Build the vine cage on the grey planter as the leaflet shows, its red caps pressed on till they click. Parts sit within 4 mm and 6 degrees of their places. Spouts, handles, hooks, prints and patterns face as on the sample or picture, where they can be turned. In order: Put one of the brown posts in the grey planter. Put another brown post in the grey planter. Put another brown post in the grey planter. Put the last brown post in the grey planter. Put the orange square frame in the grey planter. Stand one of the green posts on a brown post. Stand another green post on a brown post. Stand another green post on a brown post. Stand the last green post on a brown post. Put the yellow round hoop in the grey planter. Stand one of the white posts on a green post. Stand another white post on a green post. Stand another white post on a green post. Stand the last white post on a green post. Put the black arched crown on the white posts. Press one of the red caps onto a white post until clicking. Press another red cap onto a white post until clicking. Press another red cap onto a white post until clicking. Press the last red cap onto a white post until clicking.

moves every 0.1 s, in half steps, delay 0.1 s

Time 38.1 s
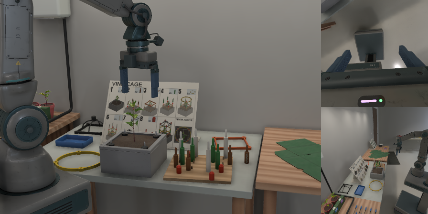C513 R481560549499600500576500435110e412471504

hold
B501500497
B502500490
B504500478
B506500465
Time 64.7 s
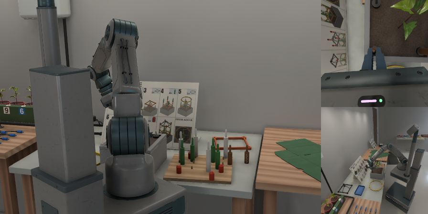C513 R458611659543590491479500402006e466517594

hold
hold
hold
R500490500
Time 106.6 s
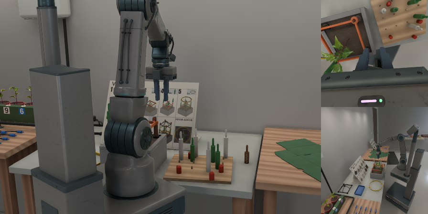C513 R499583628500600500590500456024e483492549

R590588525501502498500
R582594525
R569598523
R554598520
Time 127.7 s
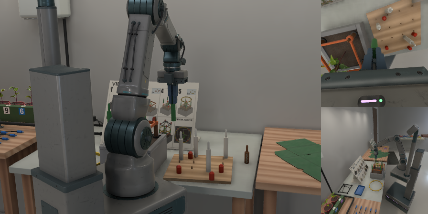C513 R507587639500600500590499457007e487496560

R429464536
R455482523
R480496511
R495498504
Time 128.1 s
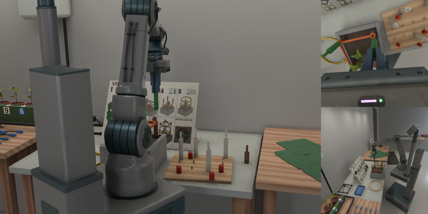C513 R493579647500600500590500457007e484497562

hold
hold
R502514501
R502528501
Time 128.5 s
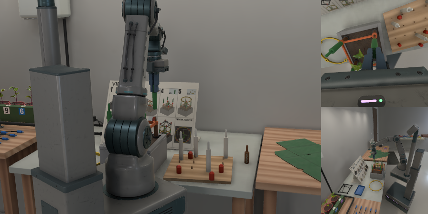C513 R492579648500600500590500457007e484497563

R502538501
R502538501
R500538500
R500538500
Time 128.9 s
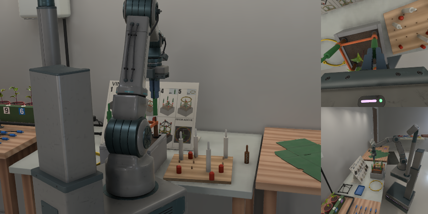C513 R492586648500600500590500457007e485498565

R500534500
R500534500
R500534500
R500526500
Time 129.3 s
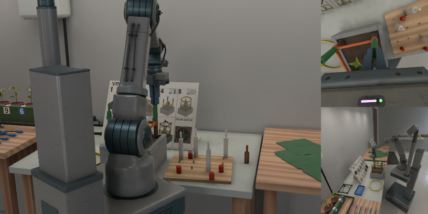C513 R492592648500600501590500457007e485499567

R500514500
R500502500
R500500500
hold
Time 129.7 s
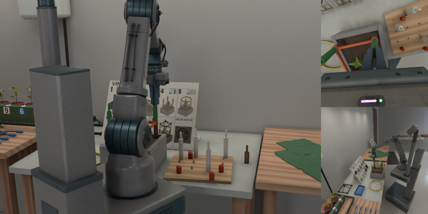C513 R492592648500600500590500457007e485499567

hold
R500500500499500502517
hold
hold
hold
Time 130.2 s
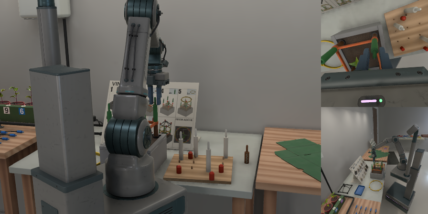C513 R492592648500600500590500457024e485499567

R501490498
R501476498
R498452499
R494426501
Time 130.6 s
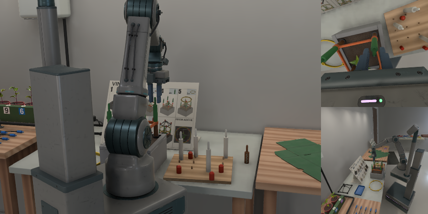C513 R492589648500600500590500457024e485498566

R473416504
R438428509
R401456514498502499500
R378486519498504499500
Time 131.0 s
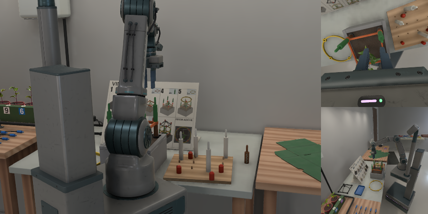C513 R484574649500600500590500456024e483497563

R371512519500504500500
R371528519
R374540518500502500500
R377548517500504500500
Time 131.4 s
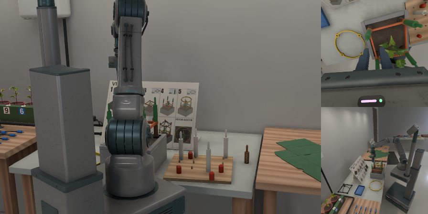C513 R458576653500600500589500454024e476499568

R379556517
R382560516501504503500
R385566516
R388570515502504501500
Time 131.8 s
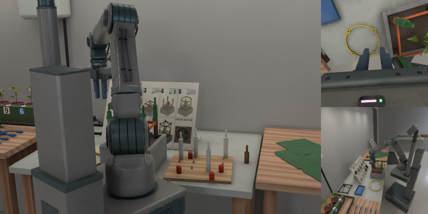C513 R434588657500600499588500452024e468504578

R392576513
R396582514500504500500
R402588513
R404592512502504501500
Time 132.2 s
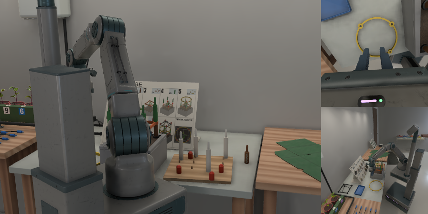C513 R412604660501600499587499450024e456514588

R411598510
R420606511501504503500
R436610509
R451608508
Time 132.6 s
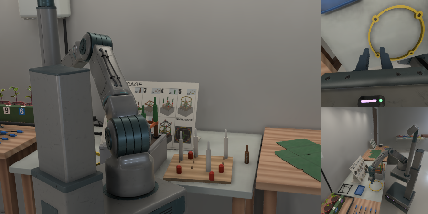C513 R394625663500600499585500448024e444528597

R469590503
R484564501
R497536501
hold
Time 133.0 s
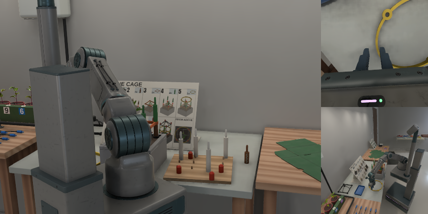C513 R388641663500600499585500448024e437540603

hold
hold
hold
R502510497
R505524496
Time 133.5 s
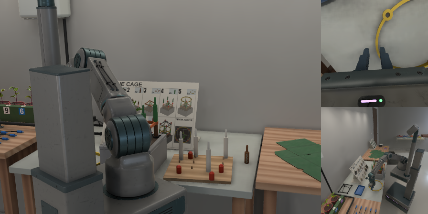C513 R389642664499600500585500448024e437541603

R505534496e500516510
R504536498501500498500e500518510
R501532498
R500526500500500500500
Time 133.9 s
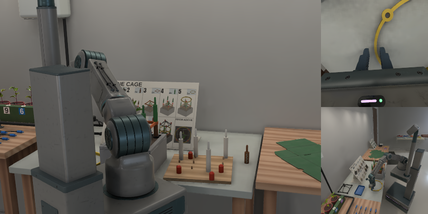C513 R390648663500600500585500448024e437544604

R500516500
R501508498
hold
R498500499
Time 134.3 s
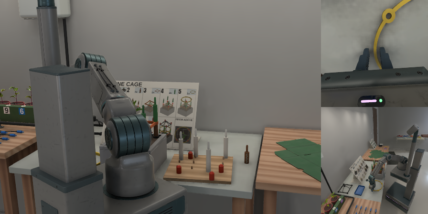C513 R390652663500600500585500448024e437546605

R500500500500500500476
hold
hold
hold
